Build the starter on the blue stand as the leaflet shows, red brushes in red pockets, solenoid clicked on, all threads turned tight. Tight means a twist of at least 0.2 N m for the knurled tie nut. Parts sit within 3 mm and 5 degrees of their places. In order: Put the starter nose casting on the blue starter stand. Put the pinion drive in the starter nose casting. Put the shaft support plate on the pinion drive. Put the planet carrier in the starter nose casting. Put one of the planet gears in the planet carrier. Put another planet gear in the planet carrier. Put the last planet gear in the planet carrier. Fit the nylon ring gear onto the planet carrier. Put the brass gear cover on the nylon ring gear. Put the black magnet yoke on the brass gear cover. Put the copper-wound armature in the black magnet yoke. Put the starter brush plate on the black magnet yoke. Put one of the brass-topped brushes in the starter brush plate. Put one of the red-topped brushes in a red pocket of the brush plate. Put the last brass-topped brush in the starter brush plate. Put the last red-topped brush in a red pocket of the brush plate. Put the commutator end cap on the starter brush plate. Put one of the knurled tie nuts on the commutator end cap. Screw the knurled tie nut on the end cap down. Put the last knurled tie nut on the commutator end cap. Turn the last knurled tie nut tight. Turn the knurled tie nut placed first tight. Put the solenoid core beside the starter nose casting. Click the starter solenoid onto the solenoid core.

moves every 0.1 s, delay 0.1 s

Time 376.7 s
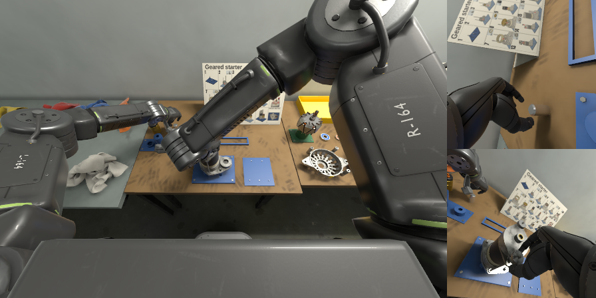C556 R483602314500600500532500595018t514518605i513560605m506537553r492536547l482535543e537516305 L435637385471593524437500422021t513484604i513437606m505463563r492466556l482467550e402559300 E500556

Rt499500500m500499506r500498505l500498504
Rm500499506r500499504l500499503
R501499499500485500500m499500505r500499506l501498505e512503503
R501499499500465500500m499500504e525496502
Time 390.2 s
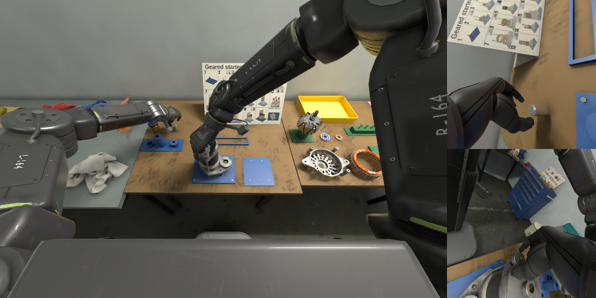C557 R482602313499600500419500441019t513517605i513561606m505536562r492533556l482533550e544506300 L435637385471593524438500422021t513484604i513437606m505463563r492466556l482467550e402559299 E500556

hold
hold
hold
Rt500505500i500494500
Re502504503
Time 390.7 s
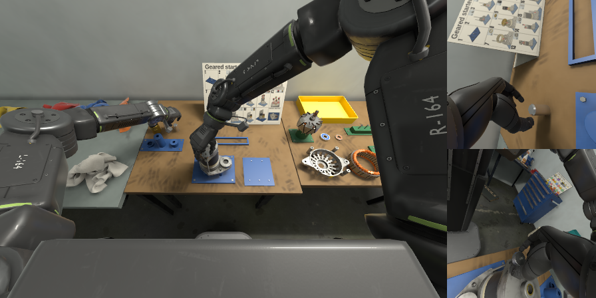C556 R483602314500600500422500437019t513518605i513561606m505536562r492533556l482533550e544508301 L435637385471593524438500422021t513484604i513437606m505463563r492466556l482467550e402559300 E500556

Rt500505500i500494500
Rt500502499i500497499
Rt501507498i501493498m500501499r500501499l500500499
Rt501512497i502488496m500500497r500500497l500500498
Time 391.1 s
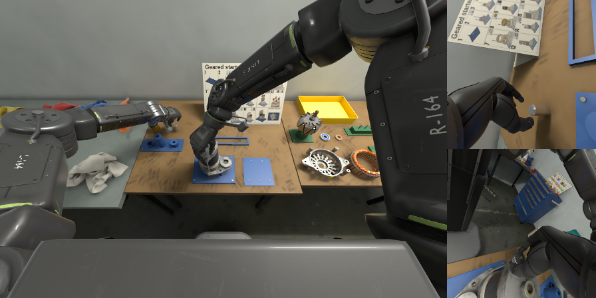C556 R483602314500600500422500437013t513521604i513556605m505536562r492534555l482533550e545508302 L435637385471593524438500422021t513484604i513437606m505463563r492466556l482467550e402559300 E500556

Rt501514496i502487496
Rm500500497l501500498
R500499498500511500500m500500497r500500498l501500498
R500499498500530500500t501513497r500500498
R500499499501547500500m500500497r500500498l500500498
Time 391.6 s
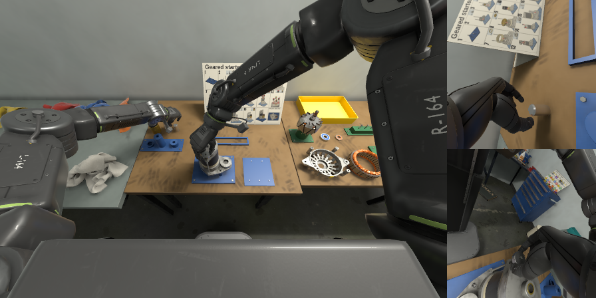C557 R482603313500600500418500443012t512521604i513554605m505536558r492533552l483533547e545508301 L435637385471593524438500422021t513484604i513437606m505463563r492466556l482467550e402559299 E500556

R500499500501557501500t501509498i500493498r500500498l500500498
R501499500500560501500t502512498i501492498m500500497r500500498
R501499500500560500500t502513497i501490498r500500498l500501498
R501499500500559500500t503515496i502489497m500501498r500501498
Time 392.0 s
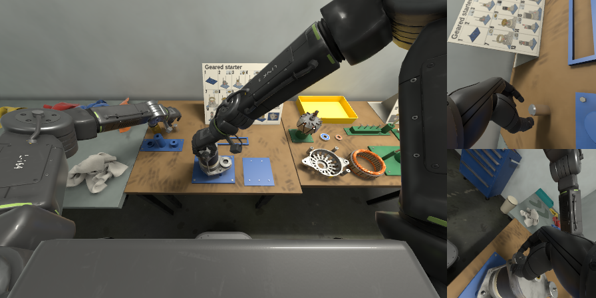C556 R482602314500600500400500508012t512521604i513554605m505537555r492533550l482533545e551503298 L435637385471593524437500422021t513484604i513437606m505463563r492466556l482467550e402559300 E500556

R501499500501559500500e510515509
R501499500501560500500t502514496m500501499l500501499e515535521
R502500500500560500500r499501499e512551528
R503500500500560499500e496550525
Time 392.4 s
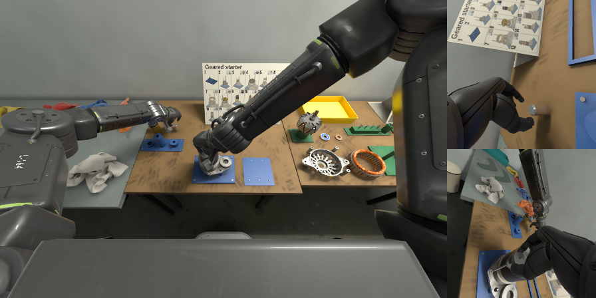C556 R482602314500600500432500573012t512521604i514554605m505538553r492534548l482534543e554506301 L435637385471593524437500422021t513484604i513437606m505463563r492466556l482467550e402559300 E500556

R503500499500559499500e473530514
R502500499500560499500e452504501
R502500498501560500500
R502499498501549500500e456497494
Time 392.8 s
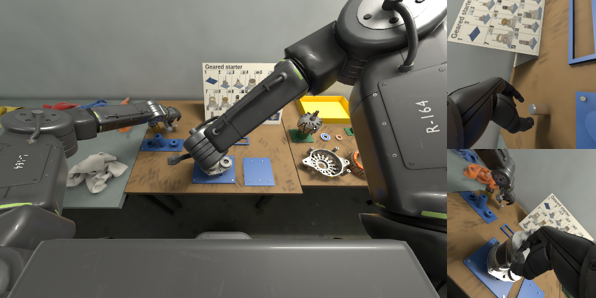C556 R483602314500600499498501600012t513522604i514555605m505538553r491535548l482535543e548517306 L435637385471593524438500422021t513484604i513437606m505463563r492466556l482467550e403559299 E500556

R502499498501529499500
hold
hold
hold
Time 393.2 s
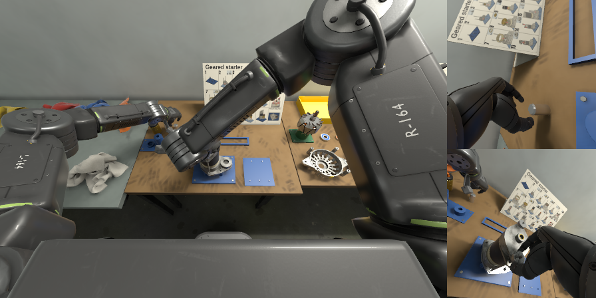C557 R483602314501600500533500594012t514522604i514555605m505538553r491535548l482535543e537517304 L436637385471593524438500422021t513484604i513437606m505463563r492466556l482467550e403559299 E500556

hold
R501499499500500500500
hold
hold
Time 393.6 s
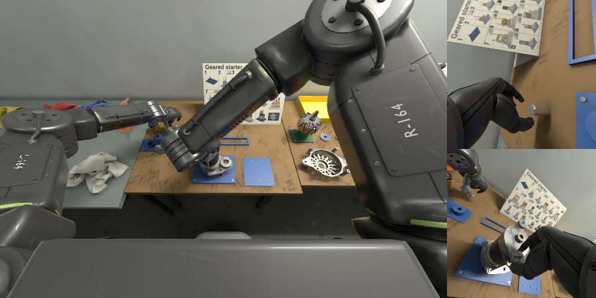C557 R483603314501600500533500594012t514522604i514555605m505538553r491535548l482535543e536517304 L435637385471593524438500422021t513484604i513437606m505463563r492466556l482467550e403559299 E500556

hold
Rt500508498i500492498r500501500
R501499499500499501500t500501500i500499500r500501500
Rt500499500i500501500r500499500
R501500499t500499500i500502500r500499500
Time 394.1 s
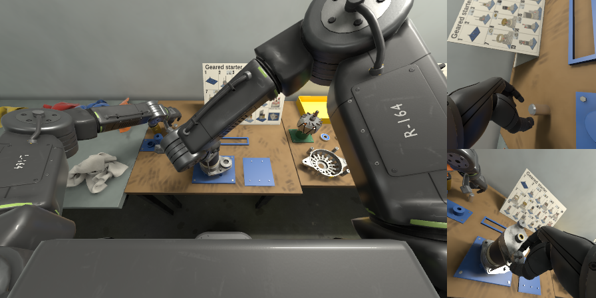C556 R483602314501600500534500594013t514521604i514556606m505538553r491535548l482535543e536517304 L435637385471593524438500422021t513484604i513437606m505463563r492466556l482467550e403559300 E500556

Rt500498500i500502500
Rt500498500i500502500
Rt500497500i501503500
Rt500498500i500503500
Rt500499500i500503500
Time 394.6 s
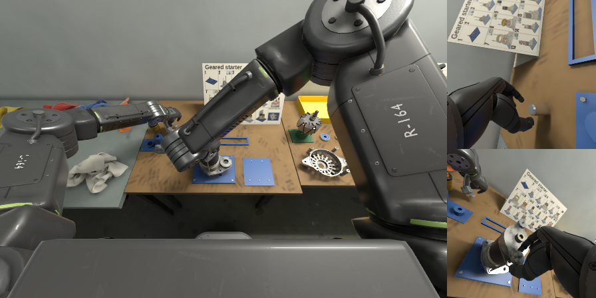C556 R483603314501600500533500594017t514518604i514559605m505538553r491534548l482535543e536517305 L435637385471593524437500422021t513484604i513437606m505463563r492466556l482467550e403559300 E500556

Ri500503500
R501500499500492500500e508503503
R501500499500473500500
R501500499499455500500
R501500498499444500500
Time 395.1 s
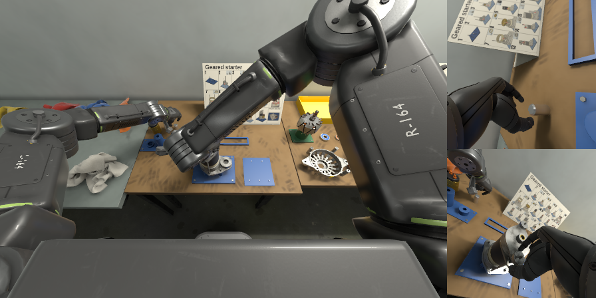C556 R483603314501600500522500598019t514518604i514561605m505538553r491534548l482535543e539517305 L435637385471593524437500422021t513484604i513437606m505463563r492466556l482467550e403559300 E500556

R501500498500440500500i500499500e561517507
R501500498500439501500e564524505
R501500499500440501500
R501500499500440501500
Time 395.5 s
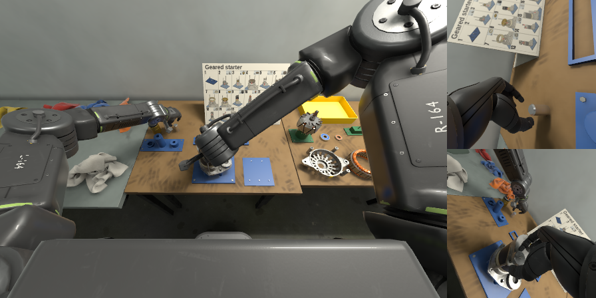C556 R482602314501600500454501589019t514518604i514561605m505538553r491534548l482535543e557520307 L435637385471593524437500422021t513484604i513437606m505463563r492466556l482467550e402559300 E500556

R501500498500442501500i501499501e513477488
R500501497499449501500i501499501
R499501498499457501500
R498497502501463502500m500499502r500500501l500500501e427441470
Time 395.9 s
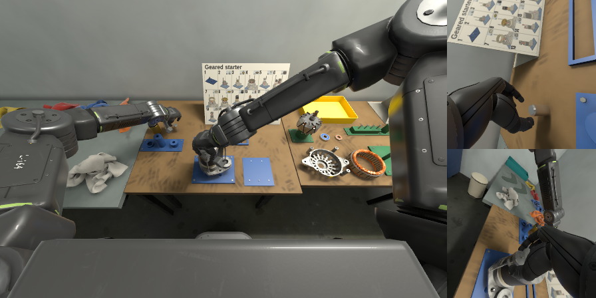C556 R482603313502600500407501537019t514518604i514561606m505538553r491534548l482535543e564514303 L435637385471593524438500422021t513484604i513437606m505463563r492466556l482467550e402559300 E500556

R499494504502463503500t499500500i499501499m500500505r500500505l501498502e443465478
R502497499500459500500m500500505l500499504e470493494
R505500498499454498500t498502500m500500505r500500503e486511507
R505501499499449498500r500500502l500500503e495522515
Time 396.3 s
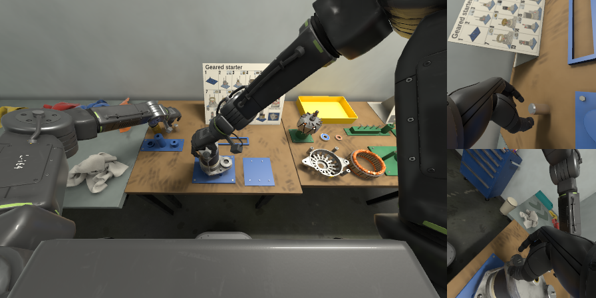C556 R482602314498600501400498490021t514515605i514561605m505537557r492534551l482533545e546500297 L435637385471593524438501422021t513484604i513437606m505463563r492466556l482467550e403559300 E500556

R504501500500452498500t498503499e499527518
R503501500500468499500t500501500e501521513
hold
Rm500500501r500500501l500500501
